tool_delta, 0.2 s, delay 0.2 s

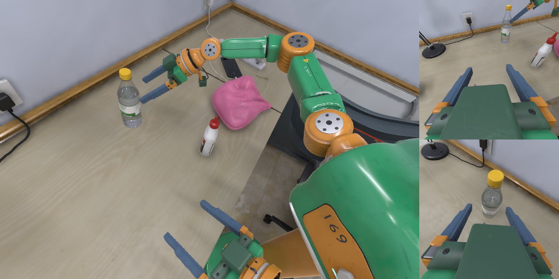R -106 430 479, -74 67 -8, -10 1 99, 80. L 44 407 101, -63 45 63, 70 -1 71, 80. Camera 596, 16 79 59, 98 -20 0

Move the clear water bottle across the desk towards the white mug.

R494504540 L500500500
